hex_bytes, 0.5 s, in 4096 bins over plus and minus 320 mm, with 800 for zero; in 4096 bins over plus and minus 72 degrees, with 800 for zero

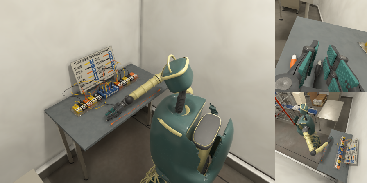R -240 1298 1251, -77 38 -52, -56 0 83, 22. Base. Camera 2212, 1 63 78, 100 -1 0

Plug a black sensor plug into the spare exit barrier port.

74B8198507A97FC826CD0800800800
